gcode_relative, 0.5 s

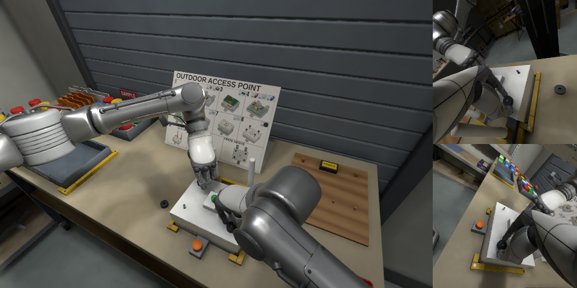R 517 -194 90, 1 0 -100, 45 89 0, 13, tips 15 30 135, 16 71 136, 7 47 80, -11 43 71. L 628 -73 90, 0 0 -100, 82 57 0, 13, tips 15 -30 134, 17 -71 135, 6 -47 80, -11 -44 71. Base. Camera 262 -271 573, 71 28 -64, 32 -95 -6

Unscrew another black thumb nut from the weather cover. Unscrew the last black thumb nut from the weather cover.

T1 G91 G1 X0.0 Y1.4 Z-1.1 A-0.3 B0.0 C47.8 S0.0
T1 M100 (thumb) 3.5 33.2 -14.8
T1 M100 (index) 6.8 -32.9 -15.5
T1 M100 (middle) 1.0 0.0 -4.7
T1 M100 (ring) 0.0 0.1 -3.8
T2 G91 G1 X0.5 Y0.6 Z-1.0 A0.3 B-0.4 C48.0 S0.0
T2 M100 (thumb) 4.0 -33.4 -14.2
T2 M100 (index) 5.8 31.8 -14.3
T2 M100 (middle) 0.1 0.1 -4.2
T2 M100 (ring) 0.0 0.0 -2.5
